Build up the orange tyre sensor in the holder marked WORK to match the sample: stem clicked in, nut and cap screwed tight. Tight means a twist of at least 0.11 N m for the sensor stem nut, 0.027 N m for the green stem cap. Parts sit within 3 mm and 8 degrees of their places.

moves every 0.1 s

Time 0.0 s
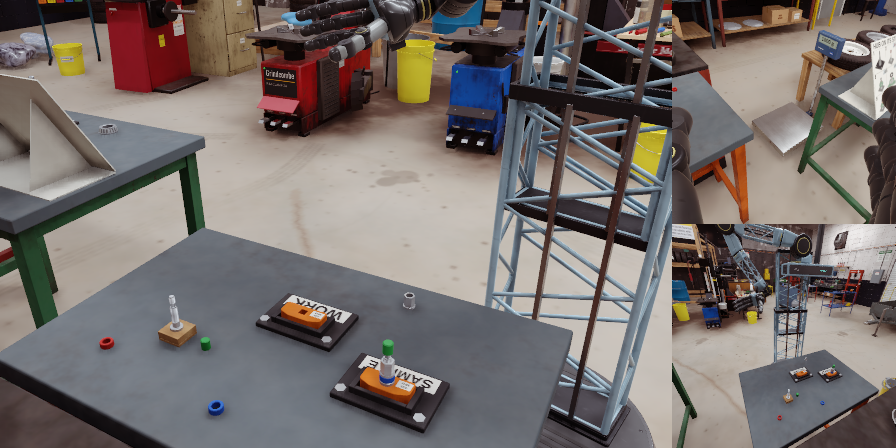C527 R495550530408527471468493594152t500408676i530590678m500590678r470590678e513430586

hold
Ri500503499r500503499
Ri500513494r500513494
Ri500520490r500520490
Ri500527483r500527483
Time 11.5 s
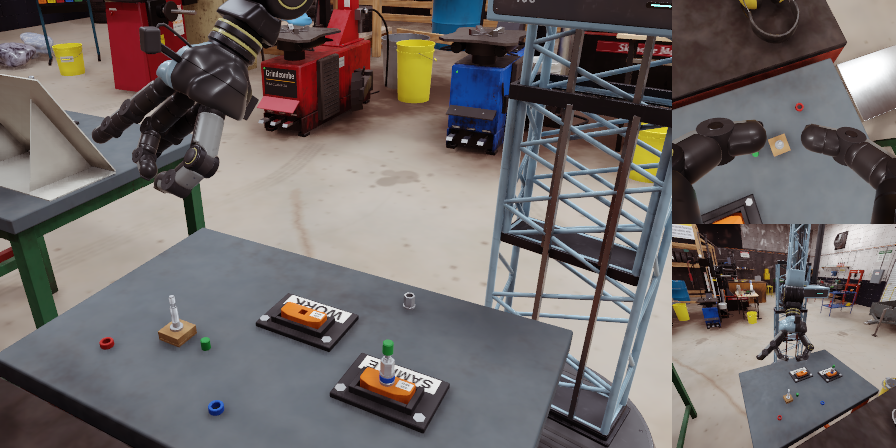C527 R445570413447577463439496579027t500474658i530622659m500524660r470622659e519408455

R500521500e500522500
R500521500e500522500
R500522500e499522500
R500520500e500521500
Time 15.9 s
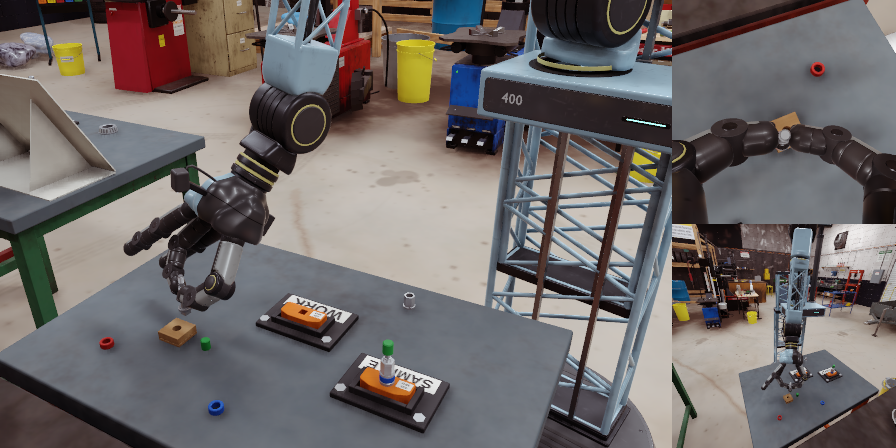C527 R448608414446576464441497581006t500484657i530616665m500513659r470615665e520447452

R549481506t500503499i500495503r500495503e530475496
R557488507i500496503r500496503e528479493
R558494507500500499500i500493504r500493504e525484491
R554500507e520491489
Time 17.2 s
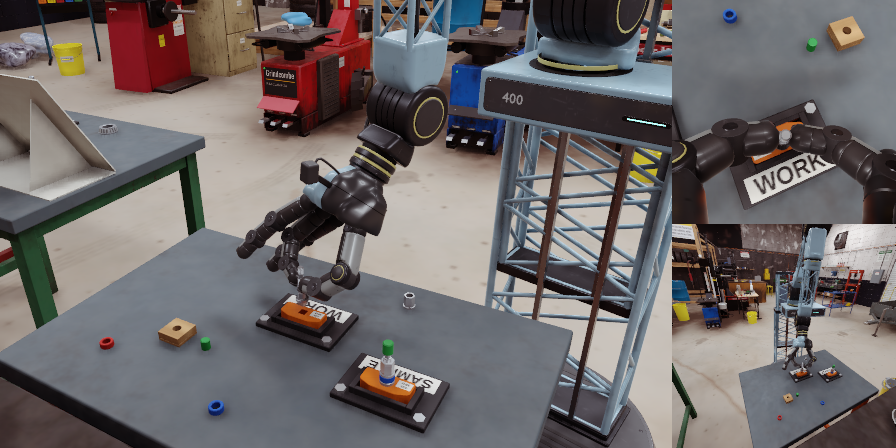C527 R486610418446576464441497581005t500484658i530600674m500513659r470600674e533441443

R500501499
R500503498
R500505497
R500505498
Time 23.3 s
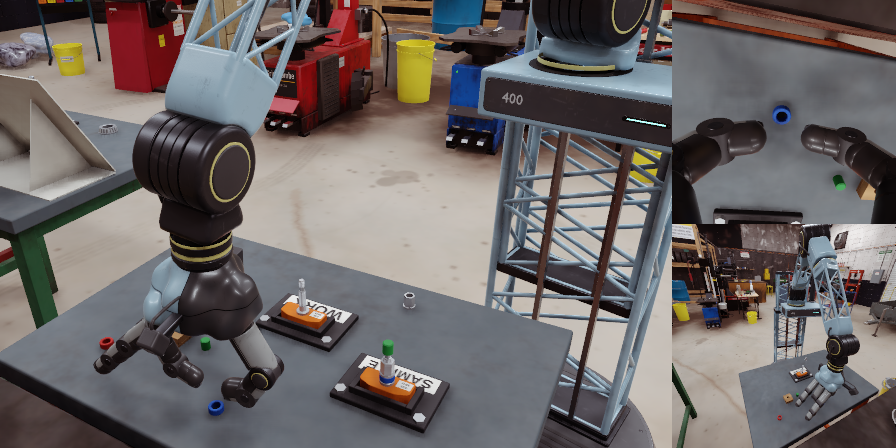C527 R463618379494600503407493537026t500474657i530625657m500524660r470625656e516462437

R499511502t500505500m500496500
R499514501t500503499i500498501m500495498r500498502
R500514501t500500501i500499500m500499500r500500501
R500510500t500502501i500501499m500498501
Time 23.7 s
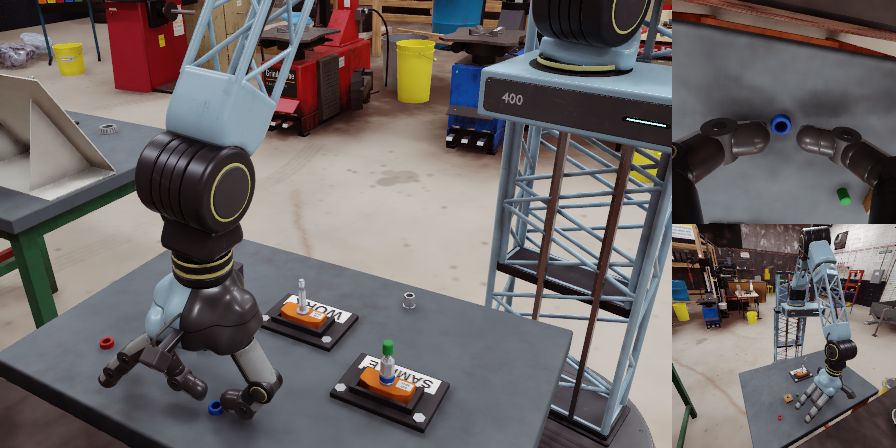C527 R463624380494600503407493537020t500477658i530623658m500520659r470625657e515465436

R500507500t500503499i500499502m500494498r500498502
Rt500501500i500501500m500500501r500500499
Rt500501499m500498499r500501499
Rt500500501i500501499m500502501r500503497
R500500500m500501501
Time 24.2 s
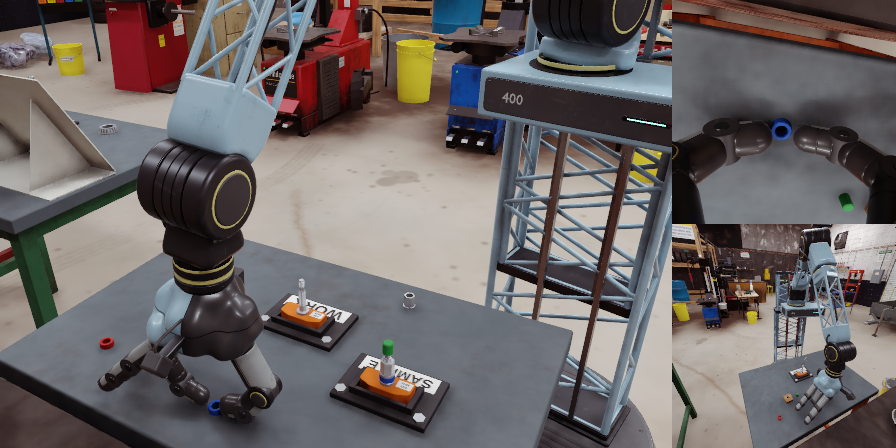C527 R463625380494600503407493537016t500478658i530624657m500518659r470622659e514466435

Rt500501500m500499501r500503497
Rt500505500m500496501
Rm500495500
Rt500505500m500495500r500503497
Rt500499500m500499500
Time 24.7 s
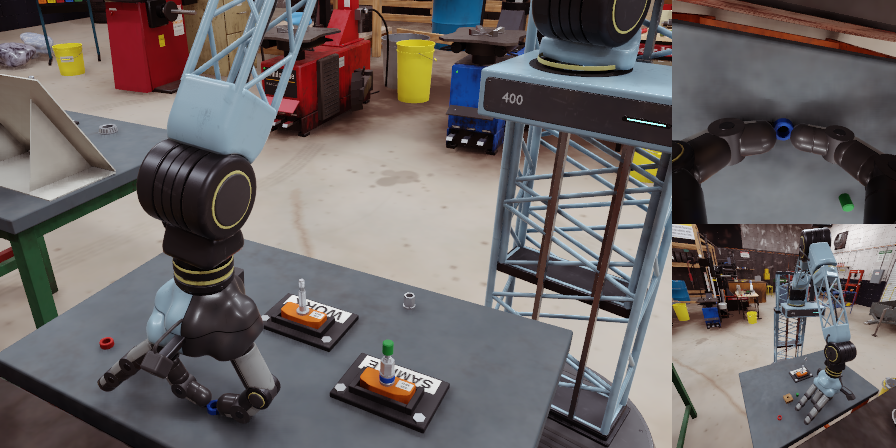C527 R463625380494600503407493537010t500482658i530625657m500515661r470621660e514466435

Rt500501499i500498502m500496498r500502498
R500500500t500502498i500493506m500495497r500498501
R500494500r500495504
R501487501t500503498i500492506m500495497r500495504
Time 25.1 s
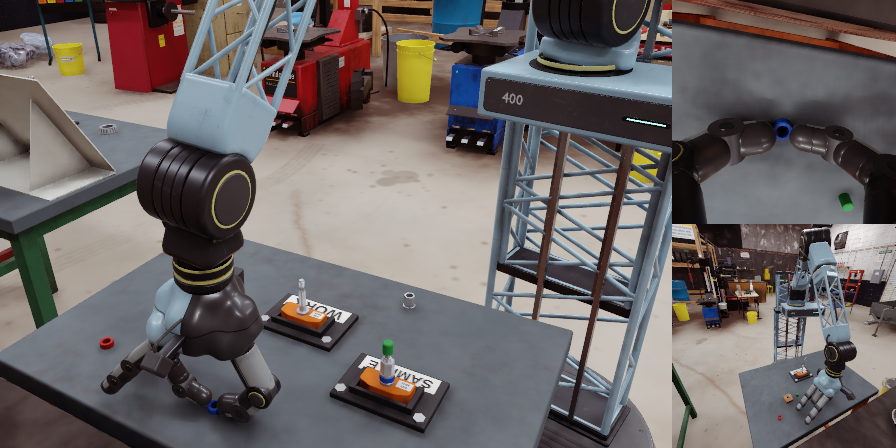C527 R463624380494600503407493537010t500482658i530619662m500514660r470616665e514466435

R503478504499501501500i500492506r500497502
R506472509i500492506m500495498r500499501
R511465519500502500500i500492505
R517463529501504499500i500493504r500501499e516463525
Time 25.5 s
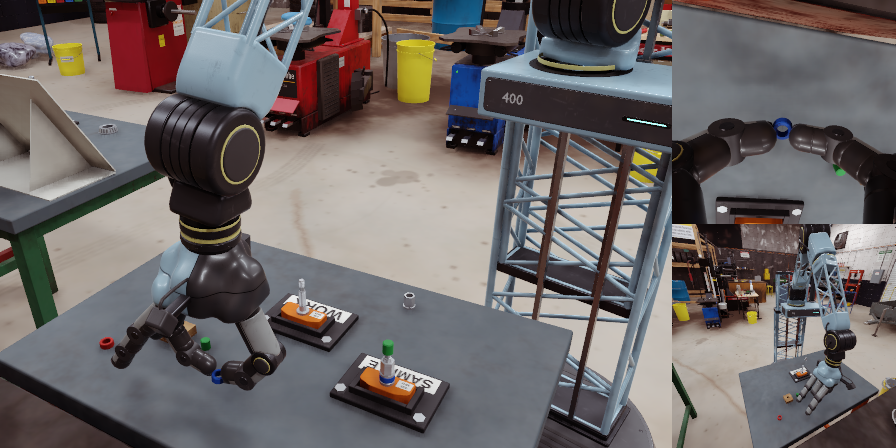C527 R464615382493600502408492538009t500482658i530611668m500514660r470610669e519456440

R523465539500505499500i500494503
R527469545500506499500i500494503
R529476547501506499500i500494503
R528482546501506499500
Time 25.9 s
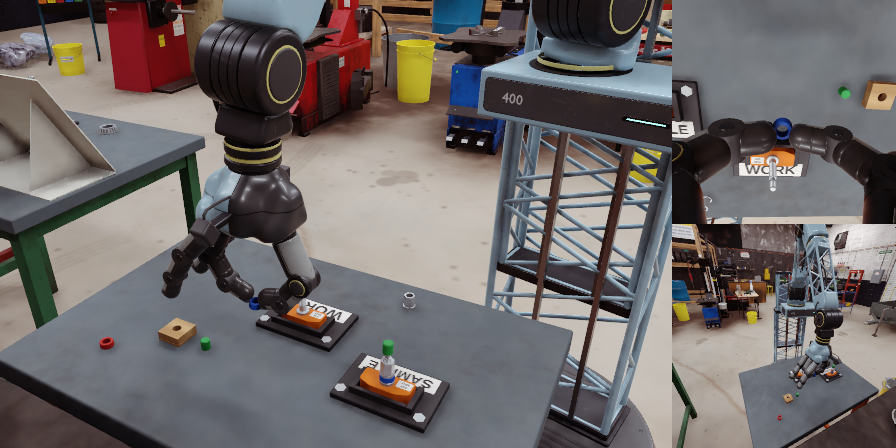C527 R476600400493600503411493546009t500482658i530602672m500514660r470607671e529439451

R525489542501505499500
R522494536501505500500e513482518
R517502528501504500500e506490511
R512508521e502497505
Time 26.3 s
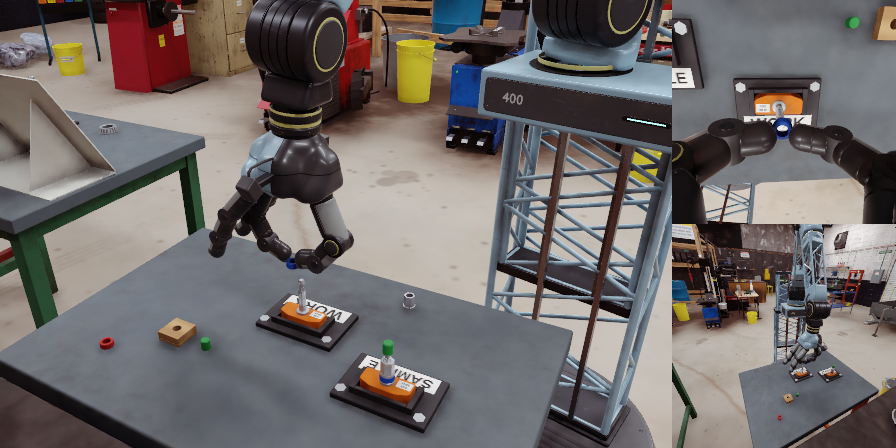C527 R485598415493600503415492552009t500482658i530600673m500514660r470606671e535431458

R506510511500501499500e498502499
R502509504
R501506500
hold
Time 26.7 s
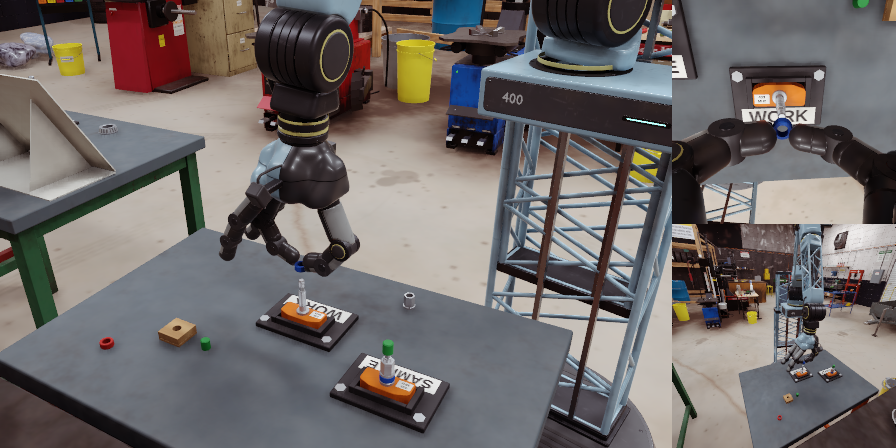C527 R487601418494600503415493553009t500482658i530600673m500514660r470606671e534432458

R500500500
hold
hold
hold
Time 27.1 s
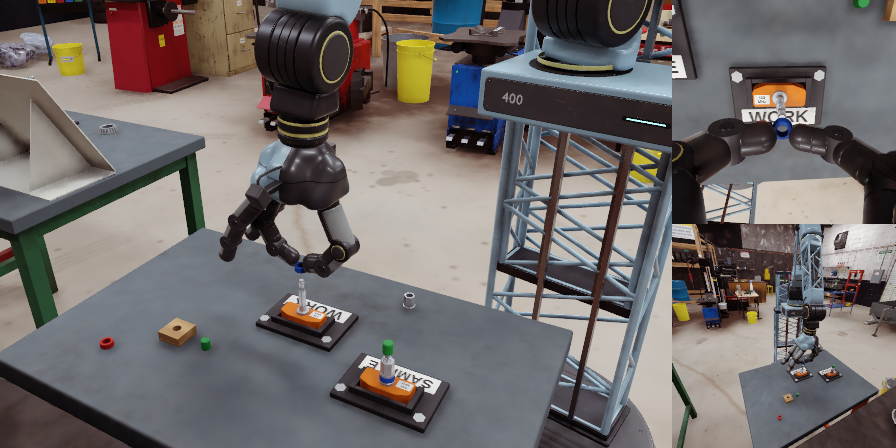C527 R487601418494600503415493553009t500482658i530600673m500514660r470606671e534432458

R500503500501500499500
R499506500502500498500
R498508500
R499508500
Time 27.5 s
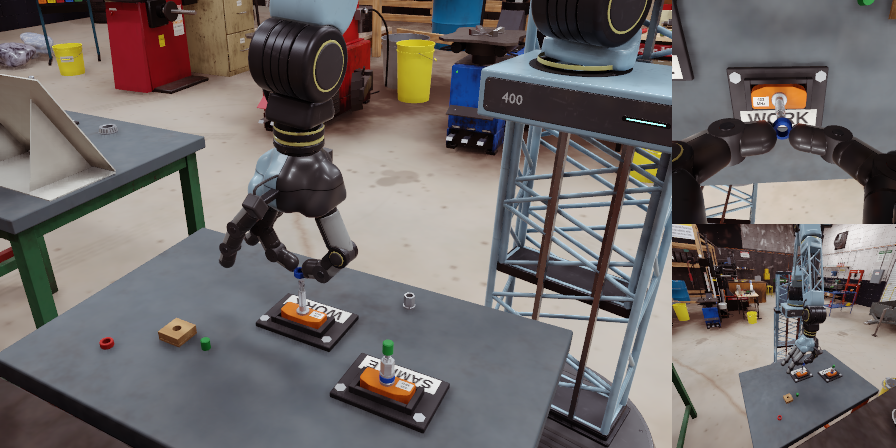C527 R486604418496600505415494552009t500482658i530600673m500514660r470606671e532434456

R500508500
R500509500
R500510500
R500510501
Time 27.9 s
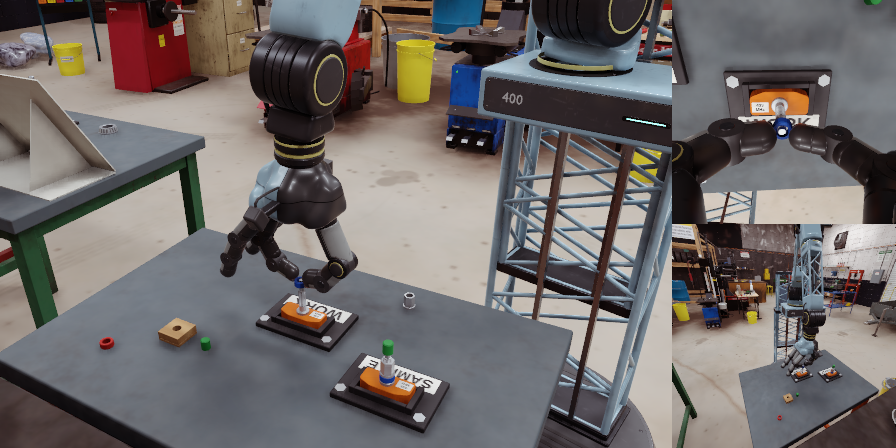C527 R486607418496600505415494552009t500482658i530600673m500514660r470606671e530436454

R500509500
R500510500
R500512500
R500514500
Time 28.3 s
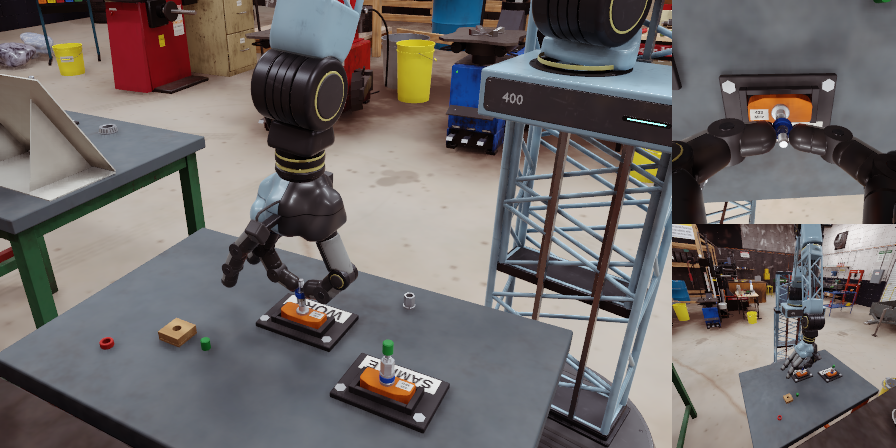C527 R486612419496600505415494552009t500482658i530600673m500514660r470606671e528439452

R500513500
R500511500
R500508500
R500506500
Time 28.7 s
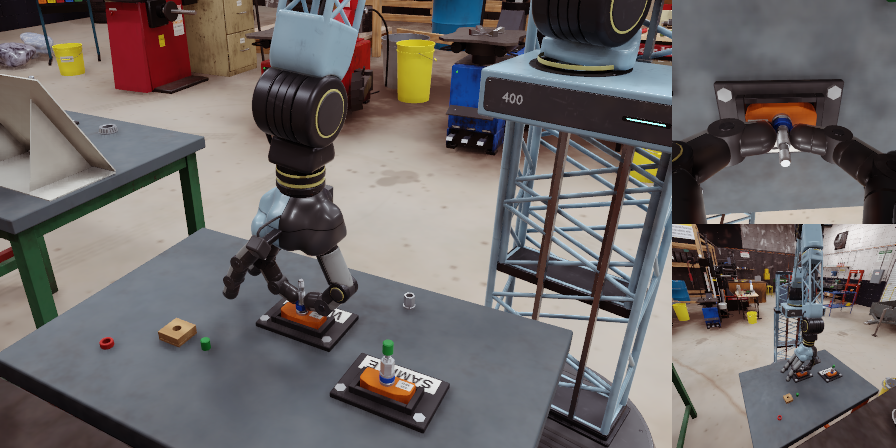C527 R486617418496600505415494552009t500482658i530600673m500514660r470606671e526442449

R500503500
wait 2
Rt500502499m500496498r500503498
Rt500501499m500499499r500501499
Rt500499500m500501500r500501500
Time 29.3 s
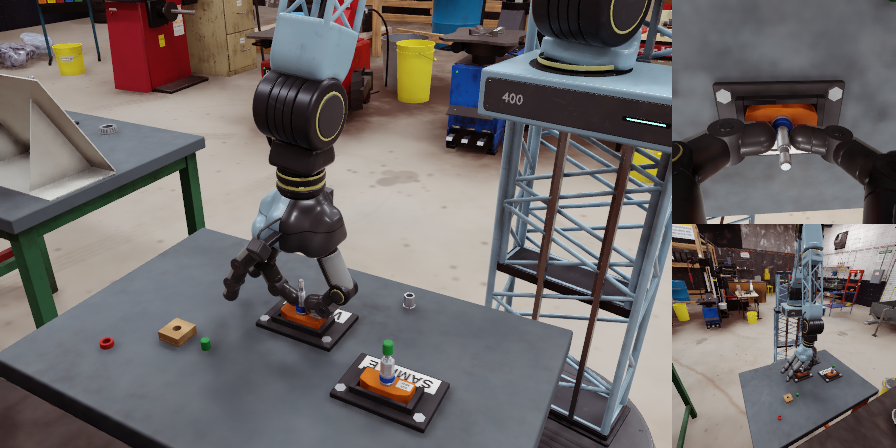C527 R486617418496600505415494552010t500481658i530600673m500514660r470606671e526443449

hold
Rm500501500r500502499
Rt500496500i500510494m500505500r500509494
Rt500493500i500517490m500508500r500513491
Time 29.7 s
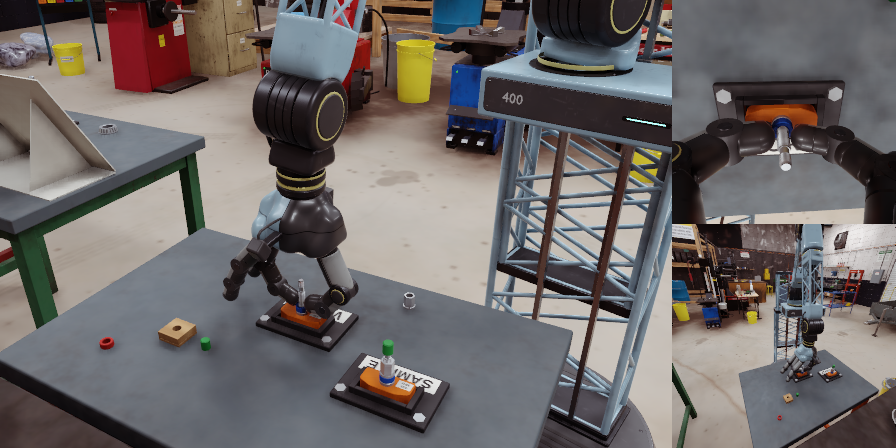C527 R486617418496600505415494552013t500480658i530602672m500516660r470609670e526443449

Ri500519488r500513490
Ri500513491r500510492
Ri500508493r500505496
Rr500505496
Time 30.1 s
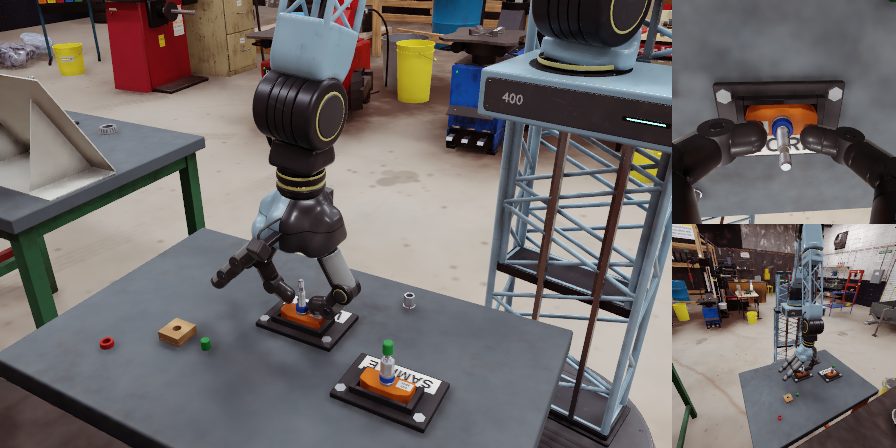C527 R486617418496600505415494552025t500474658i530621660m500523661r470621660e526443449

Ri500503497
R500499500
R500491500r500503497
R500480501
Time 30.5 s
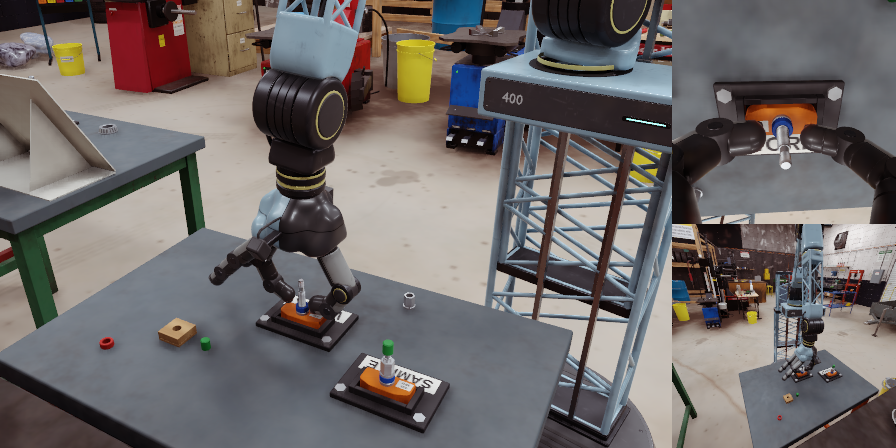C527 R486616418496600505415494552026t500474658i530624657m500523661r470622659e526442449

R501466501500498500500r500503497e513478521
R504459501500493500500r500504496
R511468503500476500500
R520483506500459499500
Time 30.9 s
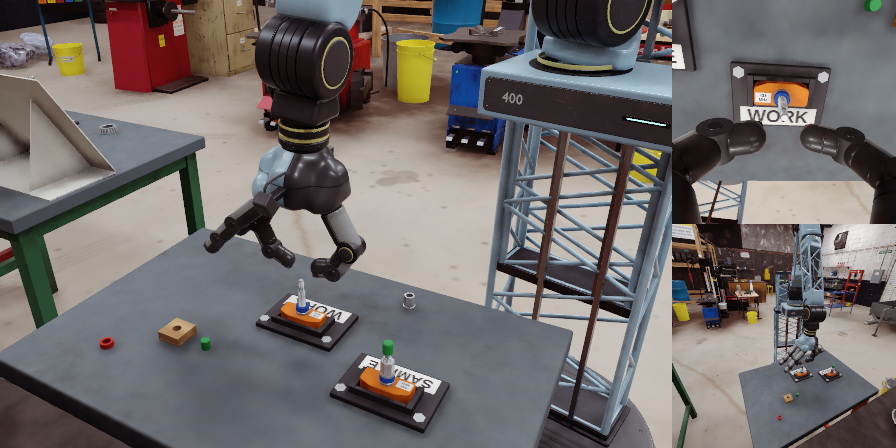C527 R488602419494600504408493539026t500474658i530624657m500523661r470622659e533432458

R524495508500450499500
R523498508500448499500e497493526
R524500507500448499500e494496526
R524501507500449499500e492498525
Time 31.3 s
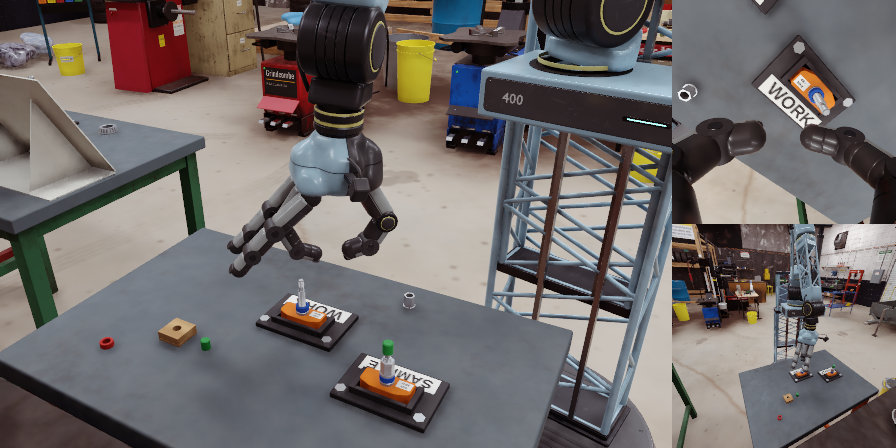C527 R498600422493600500406494467026t500474658i530624657m500523661r470622659e533429468

R524503507500449499500e490500524
R524504508500449499500e487502524
R523506508500449499500e485505524
R523506507500449498500e484507524
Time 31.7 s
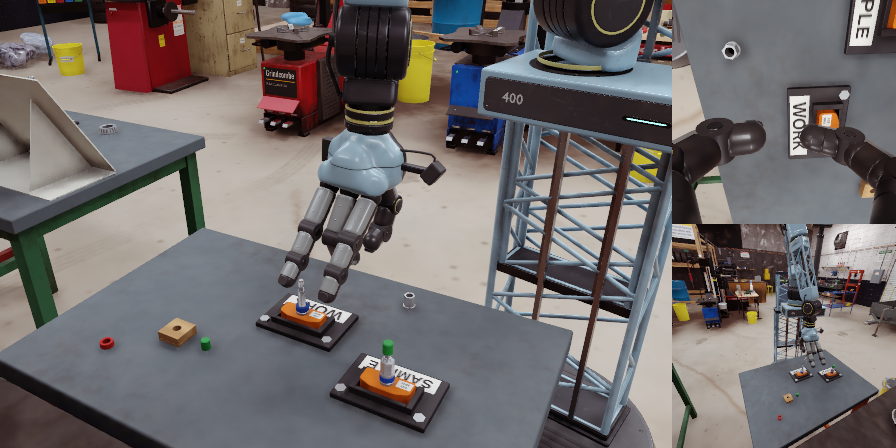C527 R508602424495600496453494412026t500474658i530624657m500523661r470622659e529429478

R524508507500449498500e482510522
R523509507500450498500e480512520
R522510507500453499500e479513517
R520511506500456499500e480515513
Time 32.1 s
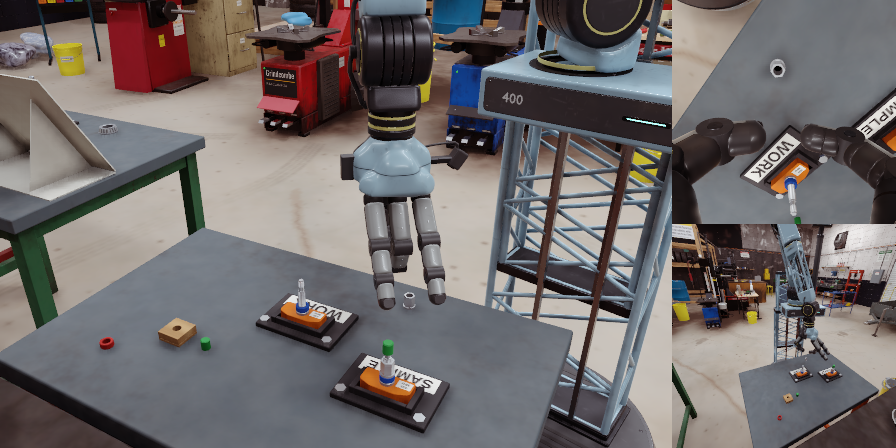C527 R518605427501600495523495403026t500474658i530624657m500523661r470622659e521433485

R518513505500461499500
R515514504500467499500
R511515503500476499500
R508517502500483499500
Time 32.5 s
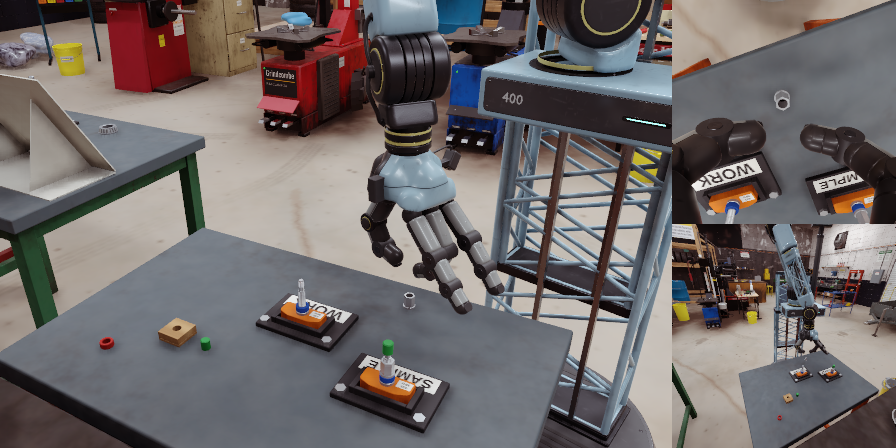C527 R524611429504600495566494425026t500474658i530624657m500523661r470622659e515439486

R504515501500491500500
R501511500
R501505501
hold
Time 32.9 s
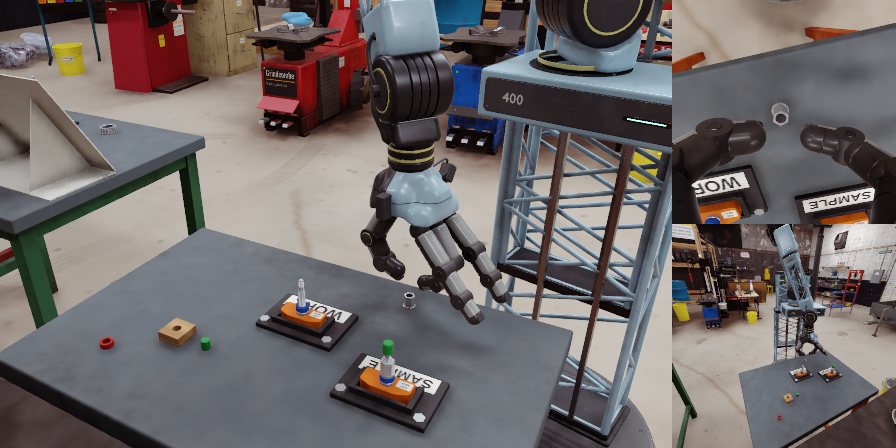C527 R525616429504600496572494431026t500474658i530624657m500523661r470622659e512442483

R500500500
hold
hold
hold
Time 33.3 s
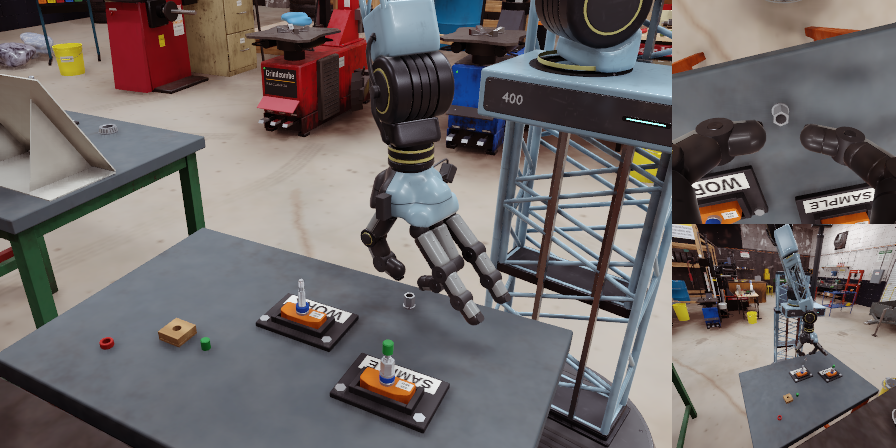C527 R525616429504600496572494431026t500474658i530624657m500523661r470622659e512442482

R500503500t500501500m500498499r500503498
R499507499500499500500t500503499i500497503m500495498r500500499
R499511499t500501500i500501500m500499499r500502498e492510494
R500514500t500501500m500501500
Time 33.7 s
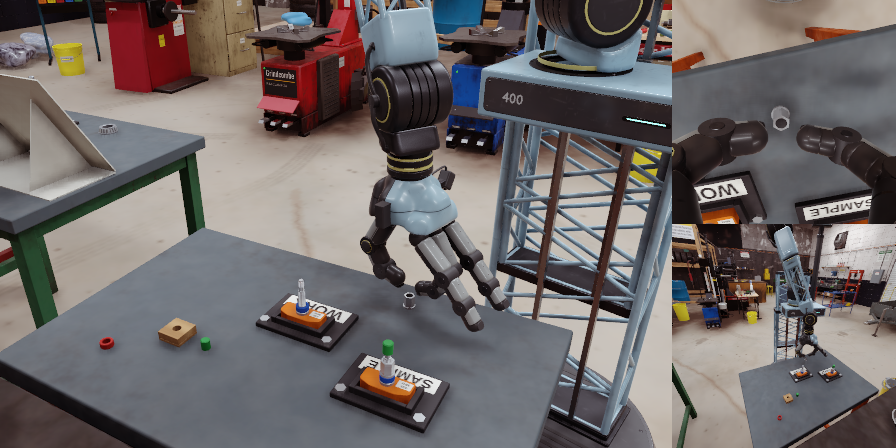C527 R525619429505600496572494431022t500475657i530624657m500521659r470624658e510445481

R500514500m500502501
R500512500
R500509500
R500506500
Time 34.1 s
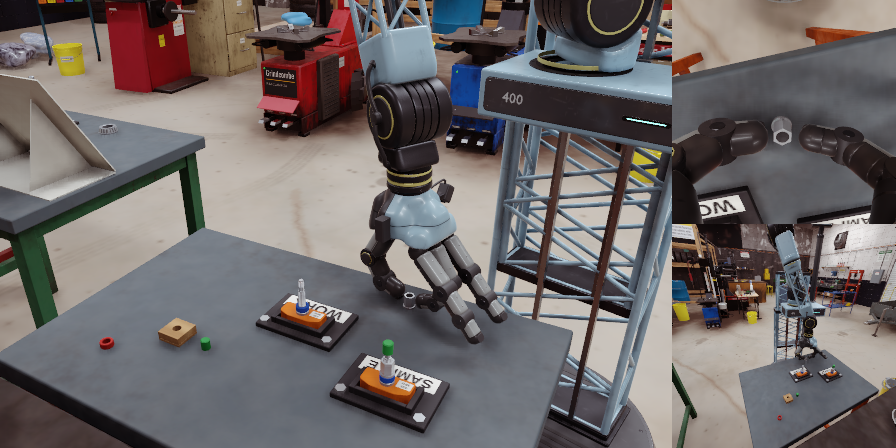C527 R525624429505600496572494431023t500475658i530623658m500522660r470625657e508448477

R500503500
hold
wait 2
Rt500502500m500498500
Rt500505500m500495500
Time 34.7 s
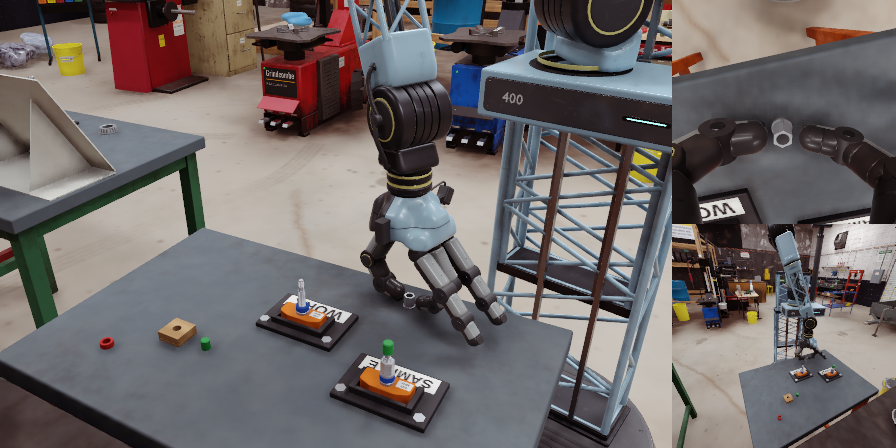C527 R525624429504600496572494431023t500476658i530623658m500522660r470625657e508449476

Rm500495500
Rt500504500m500495500
Rt500503500m500495500
Rt500503500m500495500
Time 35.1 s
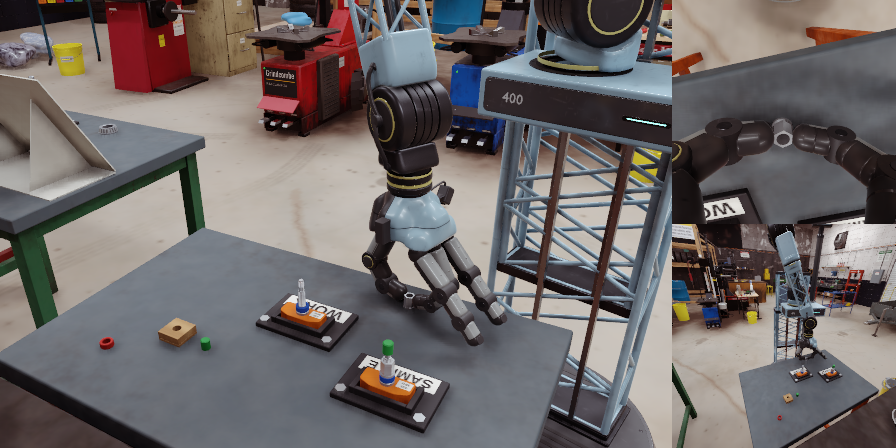C527 R525624429504600496572494431013t500480658i530623658m500516660r470625657e508449476

Rt500499500m500499500
Rt500500499i500500499m500497498r500498502
Rt500502498i500496504m500495496r500493506
Ri500492507m500495497r500493506
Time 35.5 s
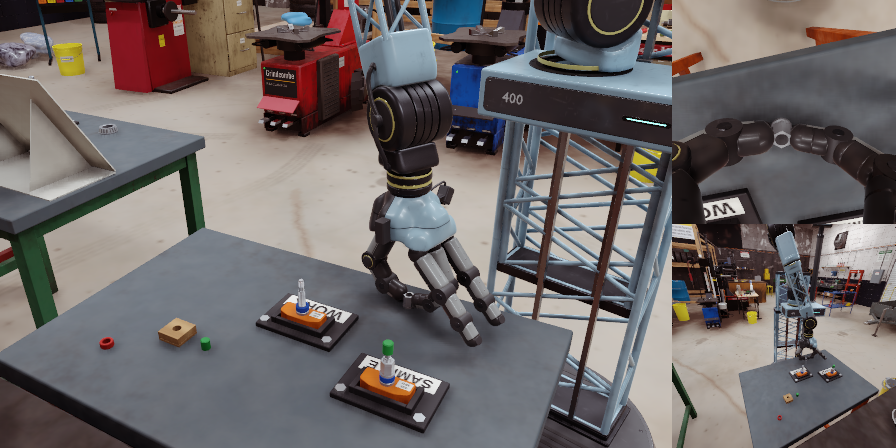C527 R525624429504600496572494431011t500480658i530620661m500514660r470623659e508449476

R500499500t500504499i500491507m500495498r500492506
R500494500i500492506r500492506
R499487500500499500500i500494505r500492506
R496479499500494500500i500495504m500494498r500492505
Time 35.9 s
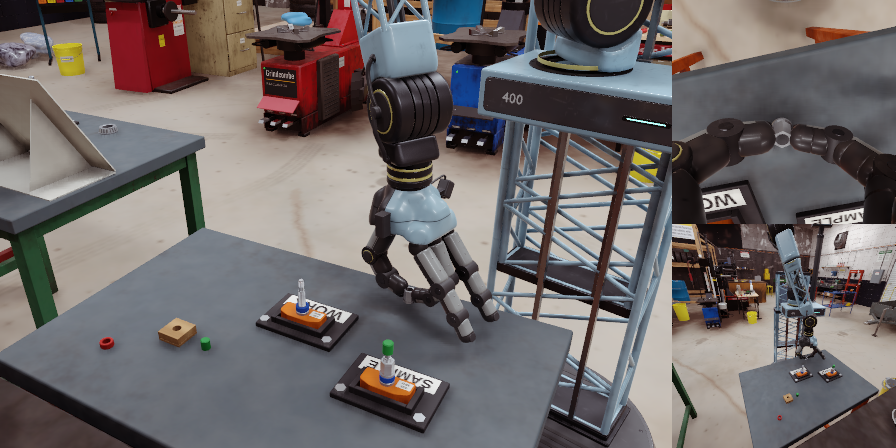C527 R525622429504600496573494432010t500481658i530611668m500514660r470613667e509447478

R491473498501489500500i500497502r500492505e504489531
R486473496501482499500r500492505
R482475495500477499500i500499500r500492505
R480478494500474499500t500503498i500498501
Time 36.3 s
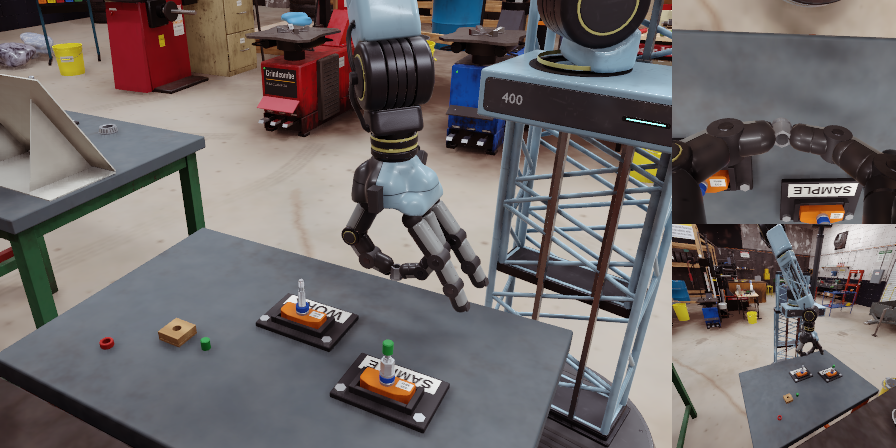C527 R519610427505600498589494454010t500481658i530607671m500514660r470602674e510444491

R477481493500471499500i500497502
R475483493500468499500i500495503e483519534
R472484493500466500500e481523532
R471486492500464500500i500498501e483523525
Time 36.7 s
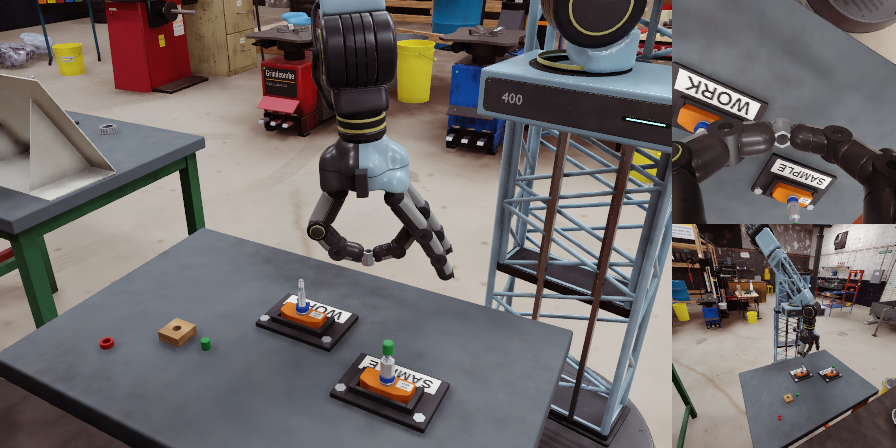C527 R508602424506600500600494499009t500481657i530603673m500514660r470600675e504450505

R471488491500463500500i500498501e485521517
R471490490500462499500e485521513
R470491491500462500500e486521510
R471494491500464500500e487521507
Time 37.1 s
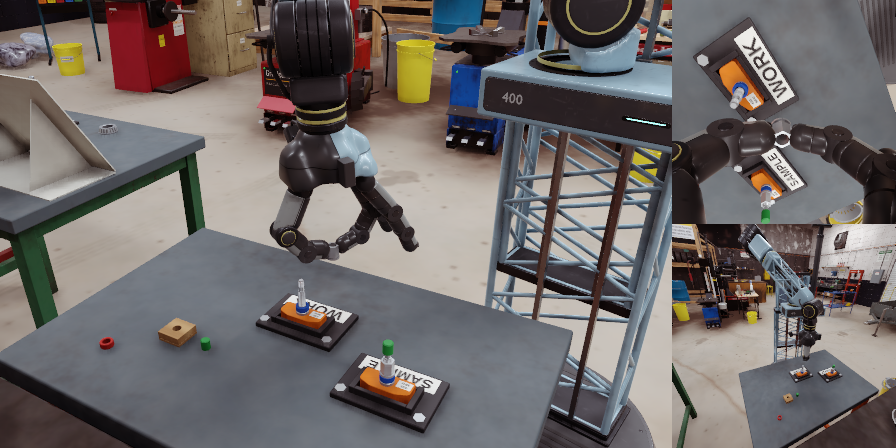C527 R496598421506600503586493551009t500481657i530601674m500514660r470599675e498459511

R474496492500467500500e488520504
R477500493500472500500e489518501
R482505495500477501500e490516499
R489508496500485501500
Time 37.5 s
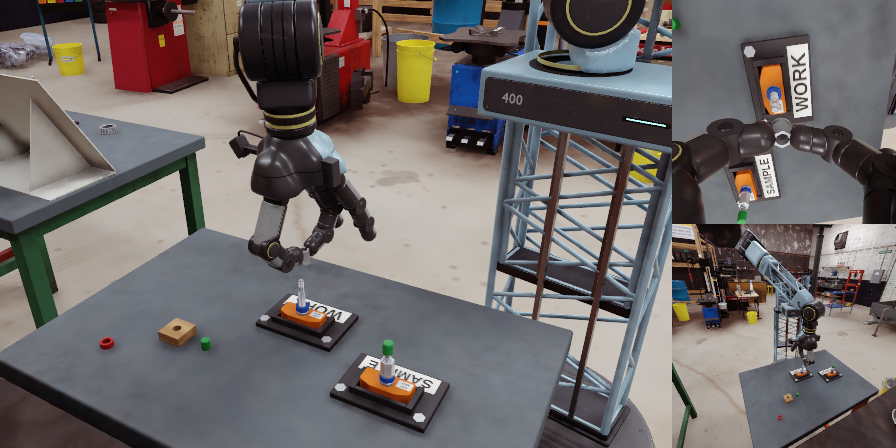C527 R487599419504600506560493579009t500481657i530601674m500514660r470599675e493467512

R495509499
R499507500500499500500
hold
hold
R500500500
